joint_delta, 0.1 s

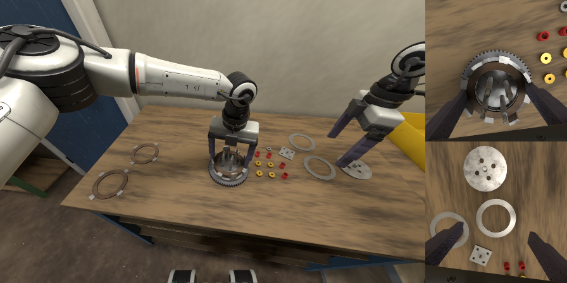R joints 105 68 -99 95 -84 95 -42, 456 -403 113, 0 0 -100, -94 35 0, 121. L joints 105 -1 -109 78 -70 75 -120, 450 -58 53, 0 0 -100, -24 -97 0, 107. Torso joints 305. Base. Head 0 46. Camera 151 0 455, 70 0 -72, 0 -100 0

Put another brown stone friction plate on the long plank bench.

L503501503500502504500490 B500500500 E500499
